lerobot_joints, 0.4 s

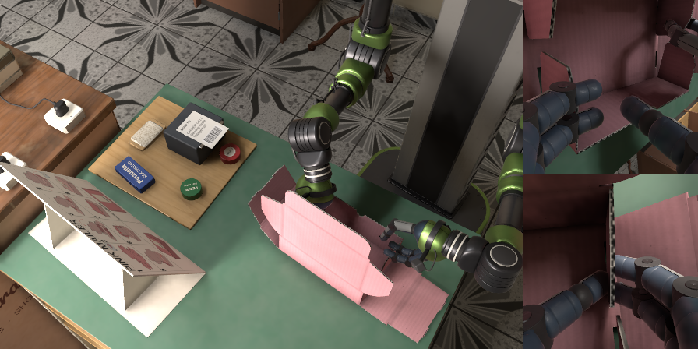R joints -10 0 107 30 -76 91, 559 -105 838, 48 -10 -87, -3 -99 10, 0, tips 0 -8 144, 12 7 146, -12 5 146. L joints 12 3 98 85 -102 88, 493 100 895, 15 -68 -71, -14 -73 67, 12, tips 0 16 145, 12 -15 147, -12 -12 146. Torso joints 610. Base. Camera 1061 255 1989, -41 -37 -83, -63 78 -4
{"right_j1.pos": -10.4, "right_j2.pos": -0.1, "right_j3.pos": 106.9, "right_j4.pos": 30.0, "right_j5.pos": -75.7, "right_j6.pos": 90.7, "right_grip.pos": 0, "right_thumb_x.pos": 0.0, "right_thumb_y.pos": -7.5, "right_thumb_z.pos": 143.6, "right_index_x.pos": 11.5, "right_index_y.pos": 7.2, "right_index_z.pos": 145.8, "right_middle_x.pos": -11.5, "right_middle_y.pos": 4.9, "right_middle_z.pos": 146.4, "left_j1.pos": 12.1, "left_j2.pos": 2.6, "left_j3.pos": 98.3, "left_j4.pos": 85.4, "left_j5.pos": -101.7, "left_j6.pos": 87.9, "left_grip.pos": 10, "left_thumb_x.pos": 0.0, "left_thumb_y.pos": 15.9, "left_thumb_z.pos": 145.5, "left_index_x.pos": 11.5, "left_index_y.pos": -15.1, "left_index_z.pos": 146.9, "left_middle_x.pos": -11.5, "left_middle_y.pos": -12.2, "left_middle_z.pos": 145.7, "t1.pos": 610.4, "forward.pos": 0.0, "left.pos": 0.0, "turn_left.pos": 0.0}

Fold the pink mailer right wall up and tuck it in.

{"right_j1.pos": -10.3, "right_j2.pos": -0.2, "right_j3.pos": 106.2, "right_j4.pos": 30.2, "right_j5.pos": -75.7, "right_j6.pos": 90.5, "right_grip.pos": 0, "right_thumb_x.pos": 0.0, "right_thumb_y.pos": 14.6, "right_thumb_z.pos": 131.5, "right_index_x.pos": 11.5, "right_index_y.pos": -13.2, "right_index_z.pos": 135.3, "right_middle_x.pos": -11.5, "right_middle_y.pos": -19.1, "right_middle_z.pos": 132.5, "left_j1.pos": 10.8, "left_j2.pos": 11.4, "left_j3.pos": 84.9, "left_j4.pos": 85.2, "left_j5.pos": -100.8, "left_j6.pos": 91.4, "left_grip.pos": 12, "left_thumb_x.pos": 0.0, "left_thumb_y.pos": 16.3, "left_thumb_z.pos": 145.0, "left_index_x.pos": 11.5, "left_index_y.pos": -14.9, "left_index_z.pos": 147.0, "left_middle_x.pos": -11.5, "left_middle_y.pos": -16.9, "left_middle_z.pos": 147.6, "t1.pos": 609.8, "forward.pos": 0.0, "left.pos": 0.1, "turn_left.pos": 0.0}
